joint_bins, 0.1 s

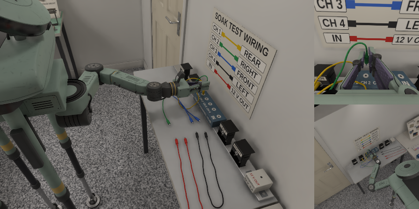R joints -83 80 92 134 2 -53 97, 803 90 147, 100 1 -4, 1 -100 2, 10. Torso joints 575. Base. Camera 374 -657 756, 19 73 -66, 97 -26 -1

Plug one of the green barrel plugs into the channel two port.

128 123 133 125 136 131 127 1 128 128 128 128
